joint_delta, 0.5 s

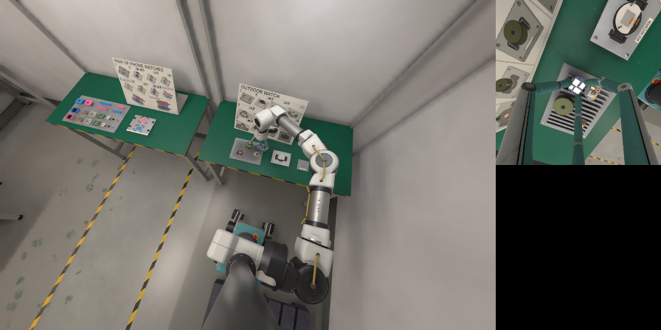R joints 101 0 -111 56 -74 75 52, 623 126 797, 0 0 -100, -100 -2 0, 31, tips 0 -22 199, 19 11 199, -20 11 199. Torso joints 266. Camera 129 18 1764, 33 13 -93, 35 -94 0

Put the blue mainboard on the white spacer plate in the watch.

R532655499655478494466485t500503499i494497498m505497498
